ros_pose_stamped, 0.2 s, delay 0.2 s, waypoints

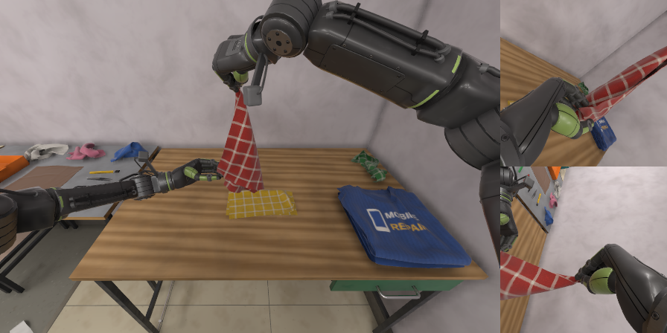R 596 32 1291, 74 -10 -67, 30 93 20, 0, tips 11 50 122, 22 49 125, 2 55 129, -12 47 122, -28 49 109. L 579 101 1041, -25 -97 -1, -97 25 -1, 25, tips 15 -27 124, 21 -67 125, 4 -67 125, -12 -68 121, -28 -70 109. Base. Head 0 36. Camera 112 1 1406, 81 0 -59, 0 -100 0
right_pose: {position: {x: 0.5961, y: 0.0320, z: 1.2913}, orientation: {x: 0.182, y: 0.894, z: 0.029, w: 0.407}}
right_gripper: {position: 0.0000}
right_thumb: {thumb_x: 0.0112, thumb_y: 0.0495, thumb_z: 0.1219}
right_index: {index_x: 0.0218, index_y: 0.0486, index_z: 0.1251}
right_middle: {middle_x: 0.0022, middle_y: 0.0551, middle_z: 0.1287}
right_ring: {ring_x: -0.0121, ring_y: 0.0466, ring_z: 0.1218}
right_little: {little_x: -0.0276, little_y: 0.0490, little_z: 0.1092}
left_pose: {position: {x: 0.5792, y: 0.1009, z: 1.0410}, orientation: {x: 0.434, y: -0.562, z: 0.434, w: 0.555}}
left_gripper: {position: 0.0255}
left_thumb: {thumb_x: 0.0147, thumb_y: -0.0267, thumb_z: 0.1242}
left_index: {index_x: 0.0208, index_y: -0.0669, index_z: 0.1252}
left_middle: {middle_x: 0.0039, middle_y: -0.0674, middle_z: 0.1254}
left_ring: {ring_x: -0.0124, ring_y: -0.0678, ring_z: 0.1215}
left_little: {little_x: -0.0278, little_y: -0.0703, little_z: 0.1093}
base: {forward: 0.0000, left: 0.0000, turn_left: 0.000}
head: {pan: 0.000, tilt: 0.628}

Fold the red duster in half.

right_pose: {position: {x: 0.5963, y: 0.0320, z: 1.2916}, orientation: {x: 0.180, y: 0.897, z: 0.035, w: 0.403}}
right_gripper: {position: 0.0009}
right_thumb: {thumb_x: 0.0203, thumb_y: 0.0822, thumb_z: 0.1010}
right_index: {index_x: 0.0175, index_y: 0.0250, index_z: 0.1123}
right_middle: {middle_x: 0.0052, middle_y: 0.0362, middle_z: 0.1179}
right_little: {little_x: -0.0275, little_y: 0.0490, little_z: 0.1092}
left_pose: {position: {x: 0.5793, y: 0.1017, z: 1.0405}, orientation: {x: 0.434, y: -0.562, z: 0.434, w: 0.555}}
left_gripper: {position: 0.0141}
left_thumb: {thumb_x: 0.0147, thumb_y: -0.0317, thumb_z: 0.1242}
left_index: {index_x: 0.0208, index_y: -0.0611, index_z: 0.1253}
left_middle: {middle_x: 0.0039, middle_y: -0.0603, middle_z: 0.1255}
left_ring: {ring_x: -0.0124, ring_y: -0.0617, ring_z: 0.1216}
left_little: {little_x: -0.0279, little_y: -0.0641, little_z: 0.1093}
base: {forward: -0.0002, left: 0.0000, turn_left: 0.000}
head: {pan: 0.000, tilt: 0.630}
